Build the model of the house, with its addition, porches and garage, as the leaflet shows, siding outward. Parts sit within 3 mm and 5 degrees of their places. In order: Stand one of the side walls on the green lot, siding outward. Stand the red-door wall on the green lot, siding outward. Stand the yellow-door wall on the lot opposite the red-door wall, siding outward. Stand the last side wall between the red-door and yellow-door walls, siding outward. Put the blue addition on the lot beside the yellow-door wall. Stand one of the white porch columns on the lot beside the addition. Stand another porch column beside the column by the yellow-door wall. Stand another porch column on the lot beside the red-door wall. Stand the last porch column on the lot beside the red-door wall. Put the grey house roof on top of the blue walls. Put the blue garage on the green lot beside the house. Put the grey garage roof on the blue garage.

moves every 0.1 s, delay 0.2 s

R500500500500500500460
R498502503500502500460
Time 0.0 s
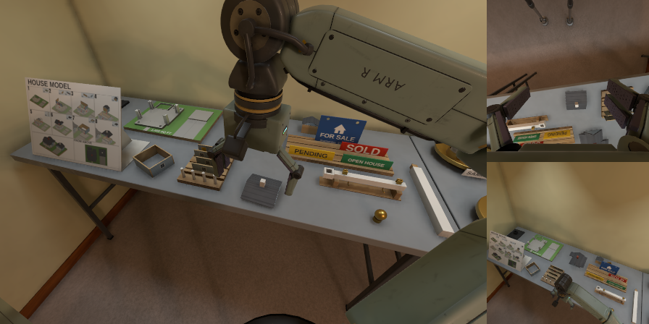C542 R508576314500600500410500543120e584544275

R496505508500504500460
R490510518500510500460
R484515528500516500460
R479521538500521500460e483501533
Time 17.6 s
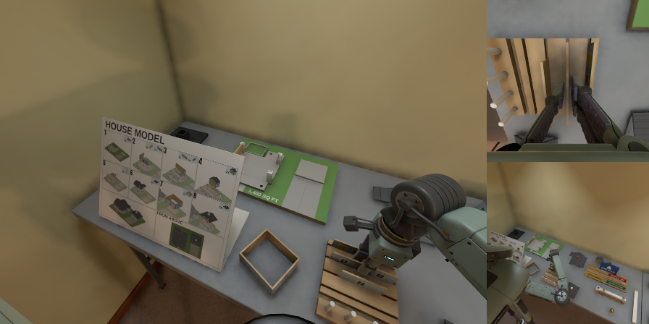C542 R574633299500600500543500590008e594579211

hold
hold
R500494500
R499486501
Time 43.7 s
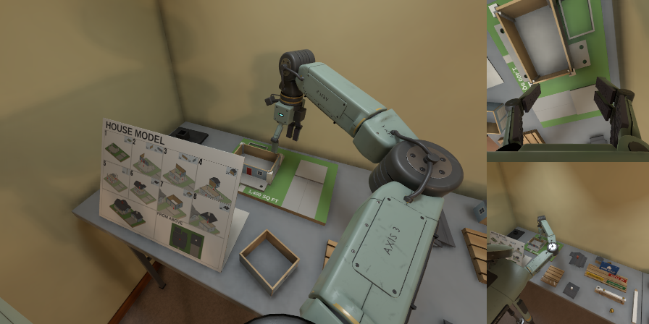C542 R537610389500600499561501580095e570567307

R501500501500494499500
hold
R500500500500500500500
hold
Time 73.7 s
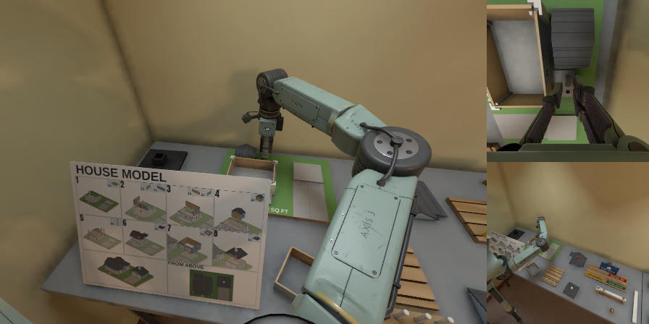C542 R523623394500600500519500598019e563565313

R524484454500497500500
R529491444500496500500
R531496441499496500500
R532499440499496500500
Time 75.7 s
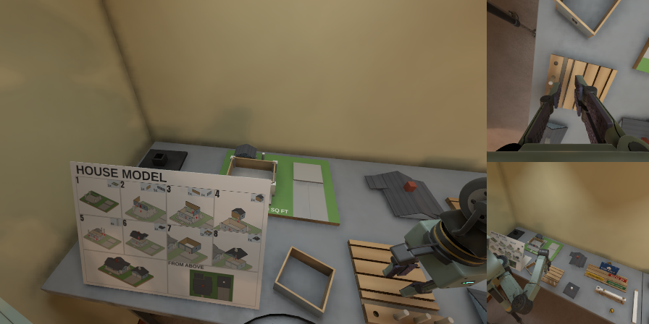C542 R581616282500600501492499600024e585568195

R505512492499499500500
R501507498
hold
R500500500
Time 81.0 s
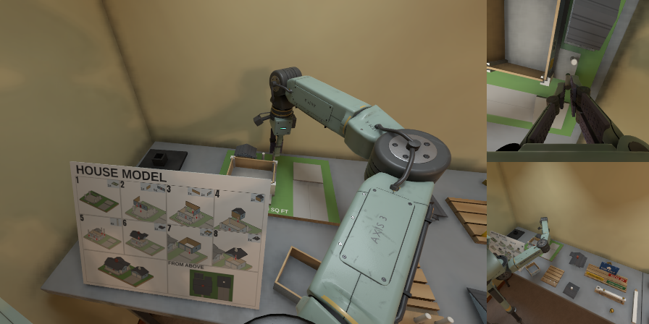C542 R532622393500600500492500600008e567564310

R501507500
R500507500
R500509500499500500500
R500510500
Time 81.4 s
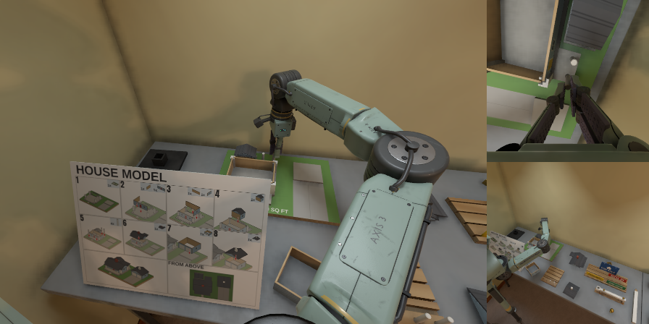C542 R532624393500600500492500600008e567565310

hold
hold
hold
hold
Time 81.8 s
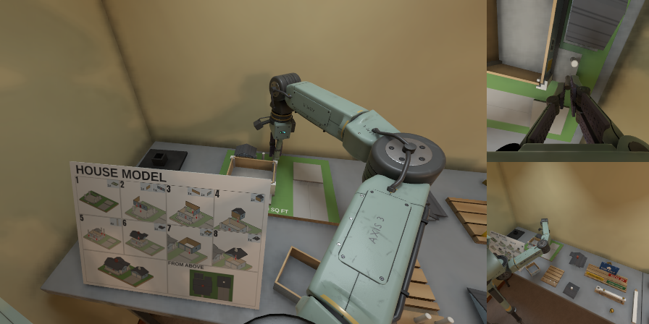C542 R532627393500600499492501600008e567566310

R501500500500500500510
hold
R500500500
hold
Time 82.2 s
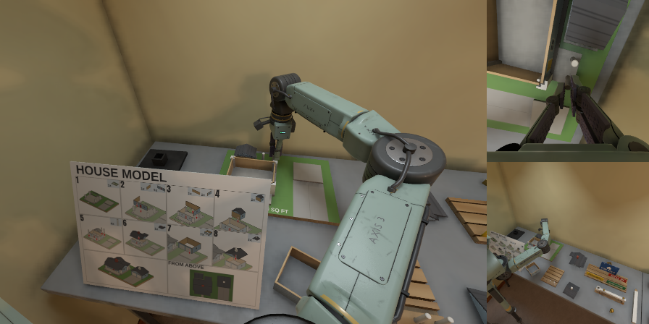C542 R533627393500600499492501600011e567566310

hold
hold
hold
hold
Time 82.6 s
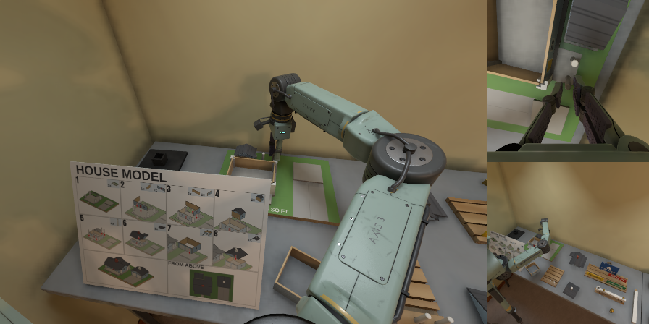C542 R532627393500600499492501600019e567566310

hold
hold
hold
hold
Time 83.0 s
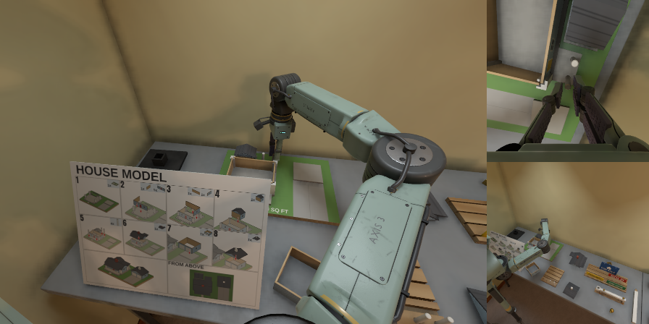C542 R532627393500600499492501600019e567566310

hold
hold
R500493500
R501485499
R503476494
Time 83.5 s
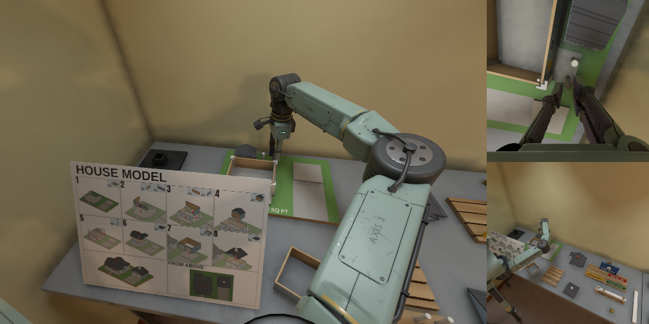C542 R532627393500600499492501600019e567566310

R508474486500500500505
R516477470
R525484454
R529491444
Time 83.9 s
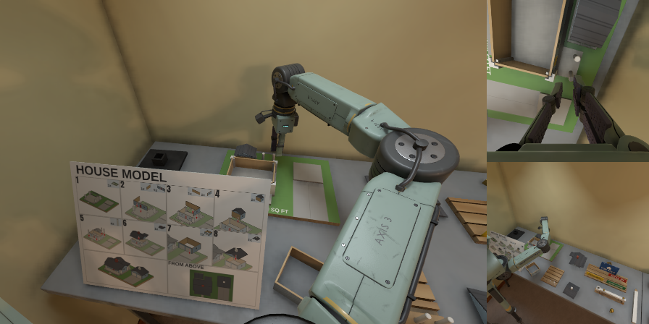C542 R535617389500600500492500600022e571560304

R532496440
R532499438e533492439
R532500439e528494437
R532500439499499501500
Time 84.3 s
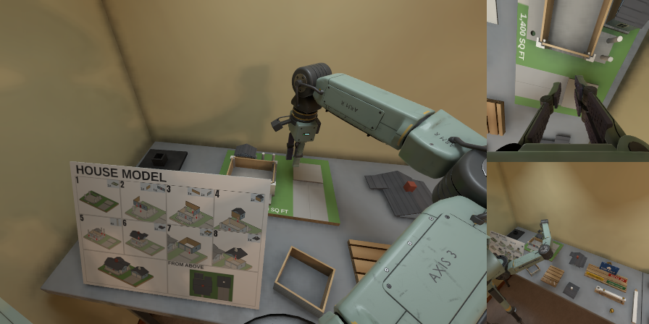C542 R545614369501600500492500600024e583557287

R532500439
R531501440
R531501440499500500500
R531501440
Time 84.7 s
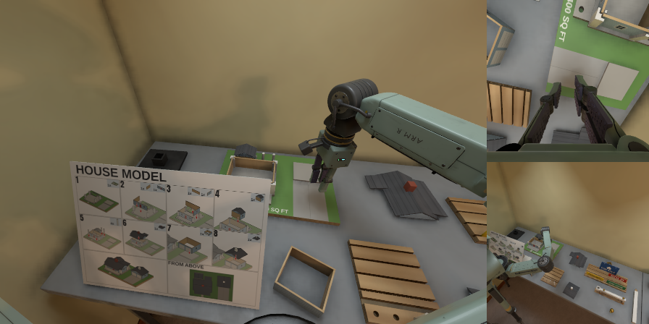C542 R560613340500600501491499600024e595556253

R531501441
R531501441
R532501440
R532501440
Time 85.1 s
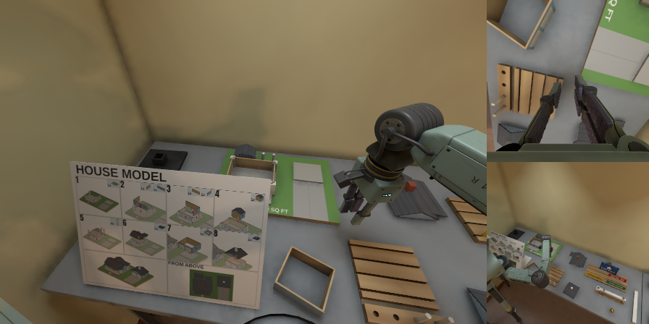C542 R573614315500600501491499600024e594559224

R530501442500499500500
R528504445
R526507450
R523511458
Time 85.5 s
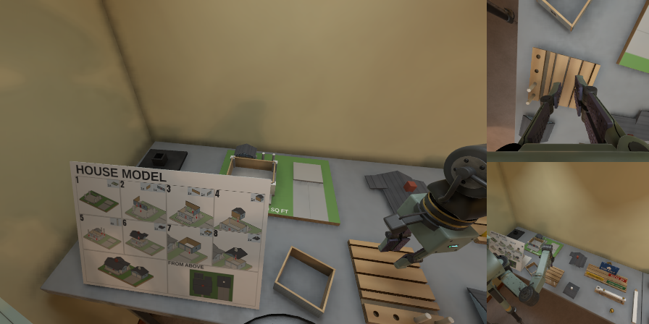C542 R584614293500600501491499600024e589564203

R518514467e482510473
R511514480
R504512491
R501508498
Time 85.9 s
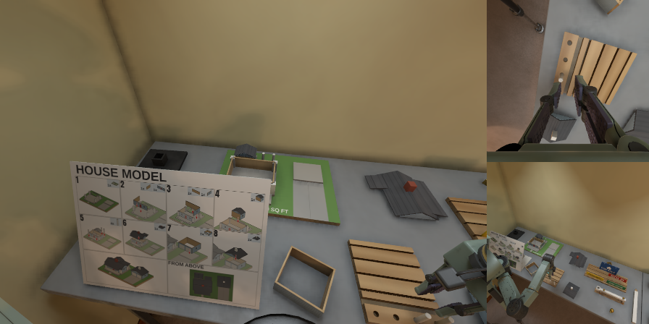C542 R593618276500600501490499600024e579571187

hold
hold
hold
hold
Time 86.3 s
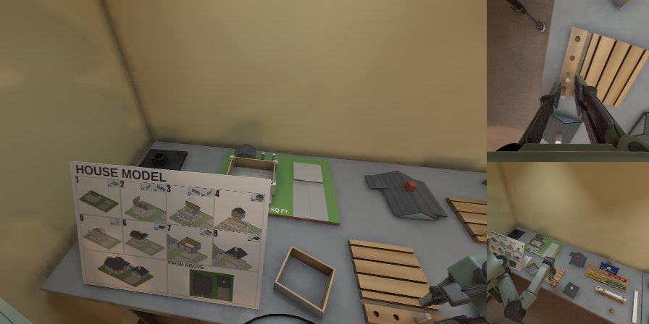C542 R594621273500600500490500600024e578572185

R500505500
R501511500499500500500
R501517500
R501519501500500500476
R500516500
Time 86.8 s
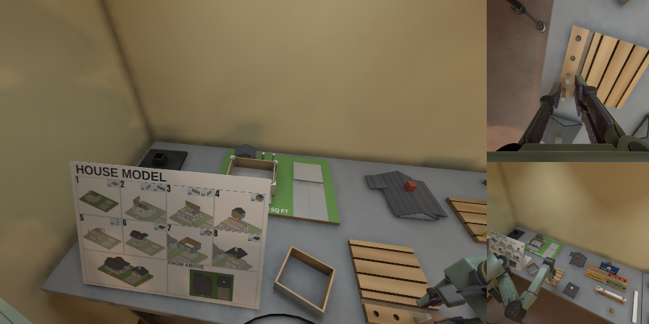C542 R595624273500600500490500600024e578573185

R500511500
R499505500
hold
R500501500
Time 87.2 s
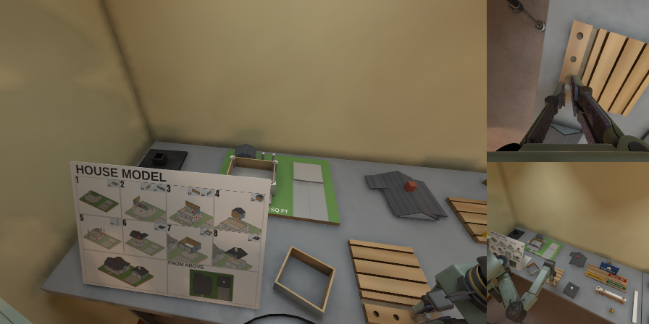C542 R595630273500600500490500600010e579576185

hold
hold
hold
R500494500
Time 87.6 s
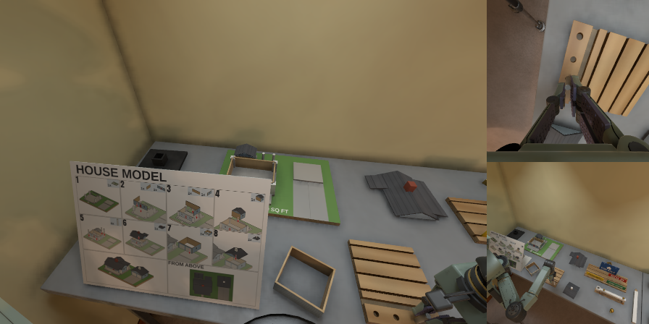C542 R595630273500600500490500600009e579577185

R499487501500501499500
R495479508500504499500
R488476518500508500500
R477479533500515501500
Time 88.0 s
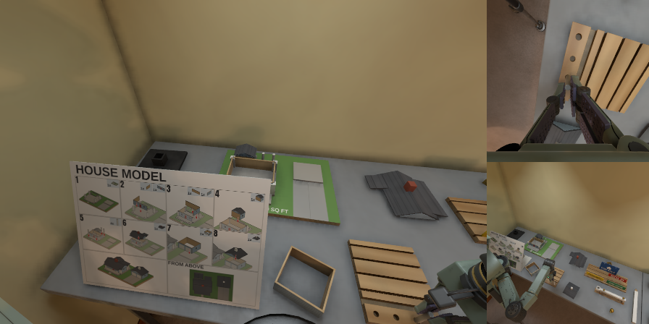C542 R594627274501600500491500600008e579575185

R468485545500521501500
R463492552500524500500
R462495554500526500500
R461497554501526500500
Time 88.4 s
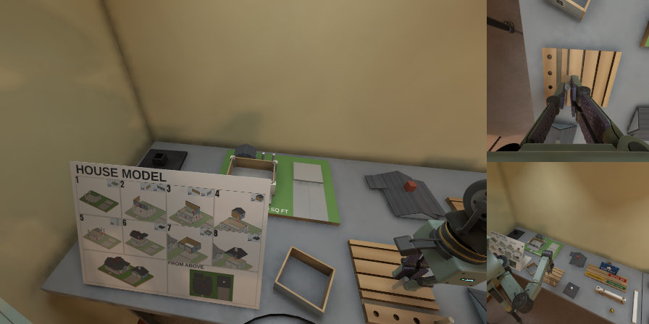C542 R584619289500600499515501599008e585566196

R459498554501526500500
R456499552501527500500e512489566
R454498550501527500500e508495567
R451498547501527501500e505503567
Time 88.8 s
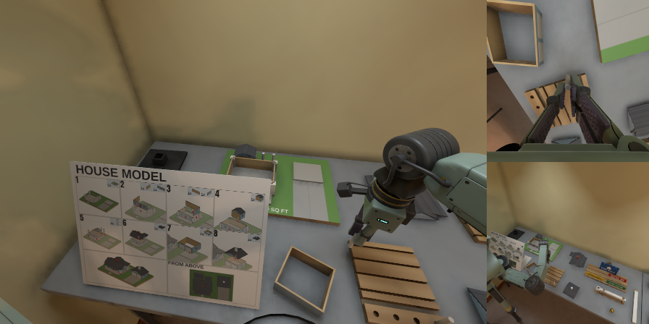C542 R565618314501600499555500584008e594555229

R448498543501527501500e499501566
R445498538501527500500e495505566
R443498534501527500500e488502564
R440499531501527500500e483501562
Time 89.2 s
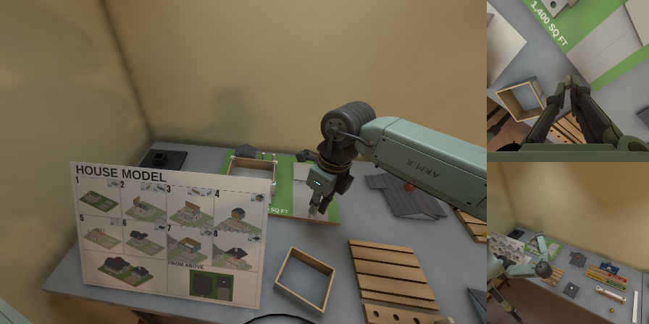C542 R547617330500600499579500561008e594555251

R439499528501527500500e478501560
R439498525501527500500e473498557
R440499523501526501500e471505555
R443501522501524501500e469506550
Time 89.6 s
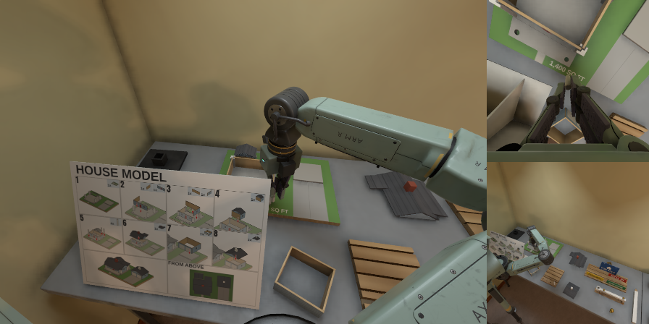C542 R518616344501600499598499521008e584555284

R446505521501522501500e466501544
R455509517500519500500e468496534
R467512512501514500500e476500524
R481514507501509500500
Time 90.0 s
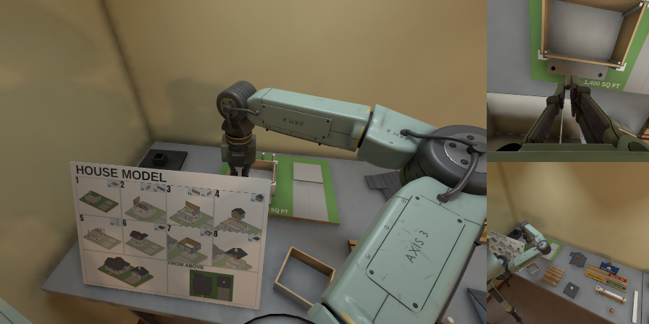C542 R498617352501600499600499493008e574556299

R493512503
R499507501500501501500
hold
hold
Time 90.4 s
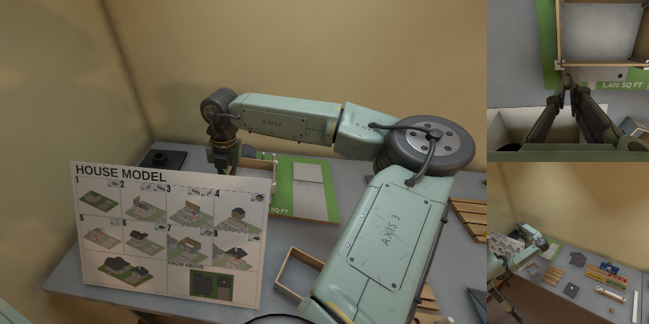C542 R491623354501600500598499482008e567557307

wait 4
R502502500
R502504499500500501500
R502506499
R501508500
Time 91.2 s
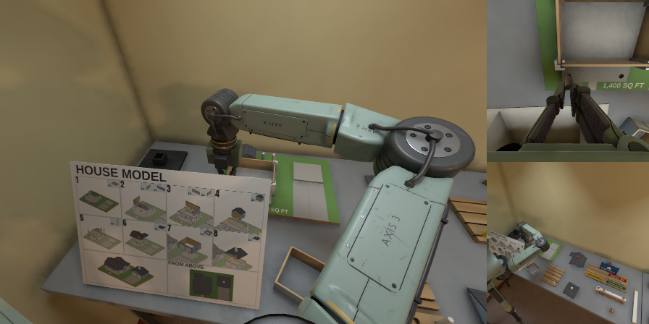C542 R491623354500600500598499482008e567557307

R500508500
R500508500
hold
hold
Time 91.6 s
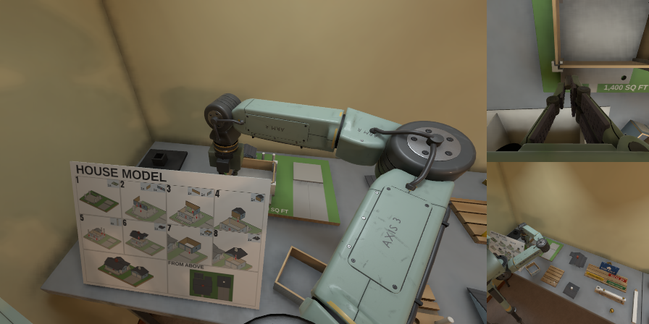C542 R492626354499600500598501482008e568558306

hold
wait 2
R500500500500500500510
hold
hold
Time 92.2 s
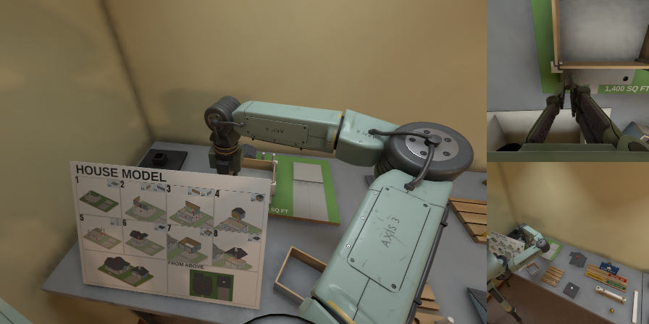C542 R492627354499600500598500482008e568559307

hold
hold
hold
hold
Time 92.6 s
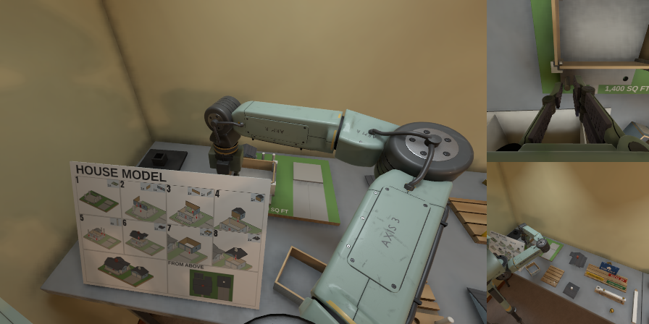C542 R492627354499600500598500482019e568559307

hold
hold
hold
R500499500
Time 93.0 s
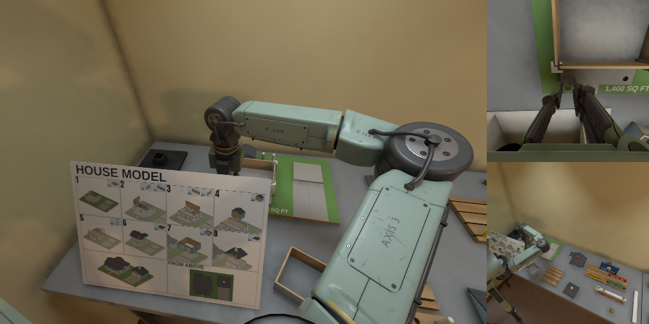C542 R491627354499600500598500482019e568559307

R500493500
R501486499
R506478498
R513475495500500500505
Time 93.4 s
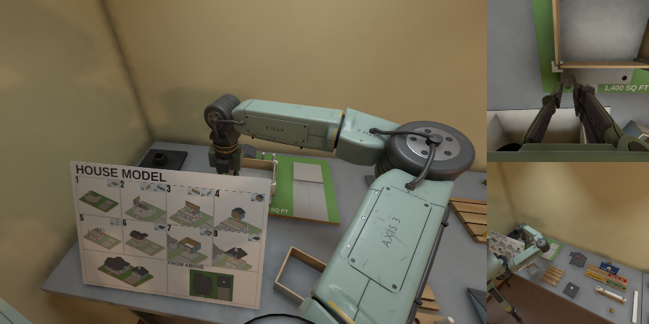C542 R491625354499600500598501482019e568558306

R530477489
R546484482
R557491479
R561495477
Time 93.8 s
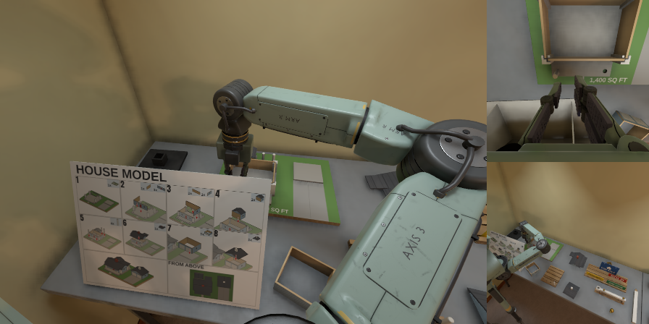C542 R500616351500600500598500482024e572554300

R560499476
R561500476e529512447
R561501474
R559500472
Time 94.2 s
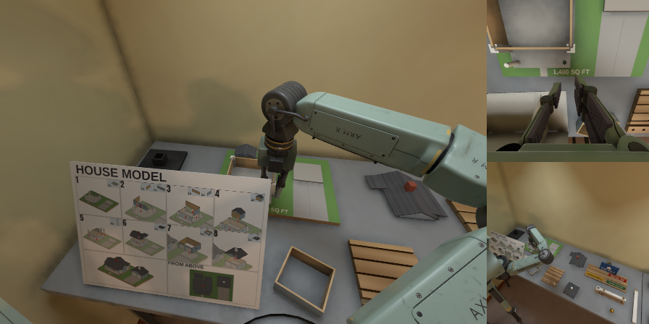C542 R525614341499600500598501482024e587555279

R556500469
R555500466500499499500
R554501461
R552501458
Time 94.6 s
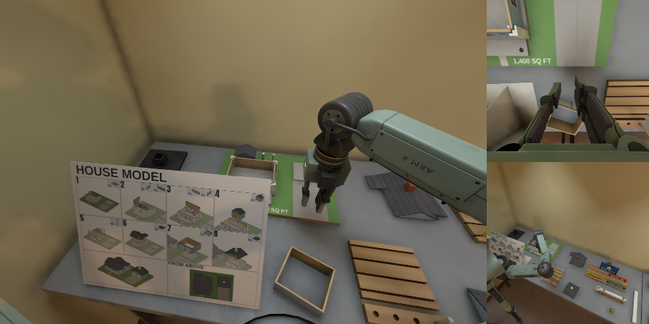C542 R550614329499600500598501482024e596560254

R548500457
R546500455499500499500
R543500452e484499440
R540500450e479496441
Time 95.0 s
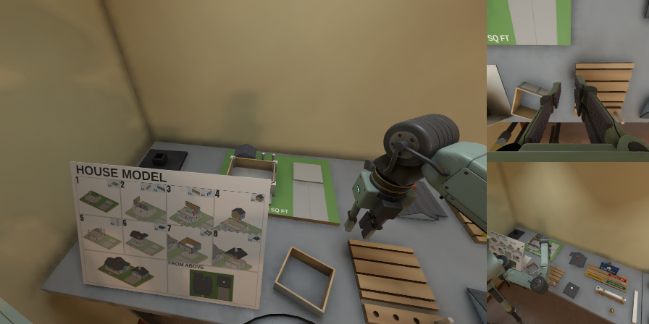C542 R573614308499600501599501483024e596567221

R539501448
R538502450e475502450
R537504453e473495457
R532506458e476498465
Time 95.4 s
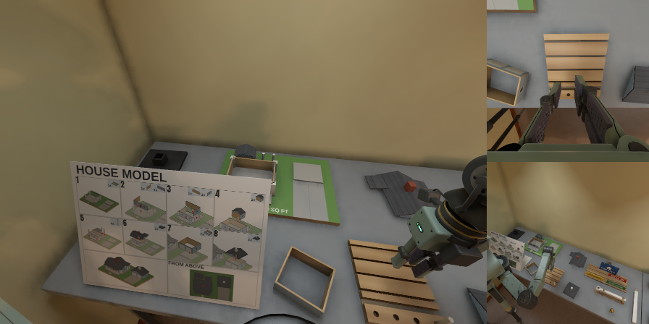C542 R590614287500600501599500483024e586568197

R527510464
R521514472
R512514485
R505512494
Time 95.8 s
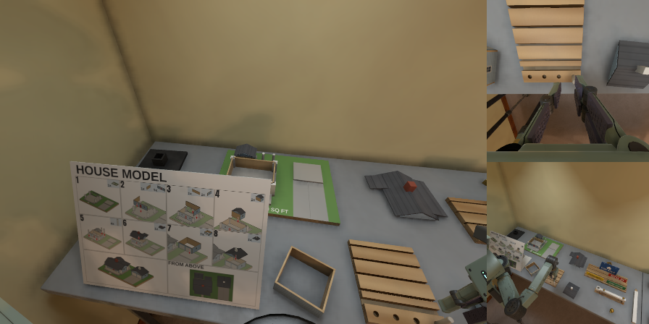C542 R601617272500600500599501483024e579568187

R501507499
hold
hold
R500500500500499500500
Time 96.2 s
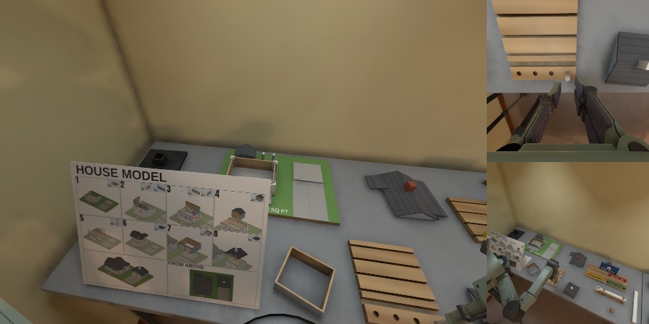C542 R603622270500600500599500483024e577571184

hold
hold
hold
R500504501
R500510502
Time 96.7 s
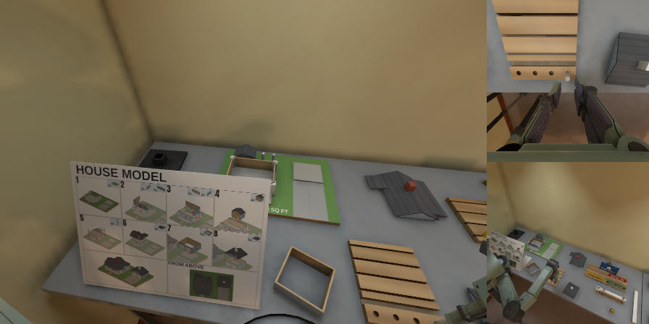C542 R603622270500600500599500484024e577572184

R500516502
R500519501500500500476
R500516500
R499511500
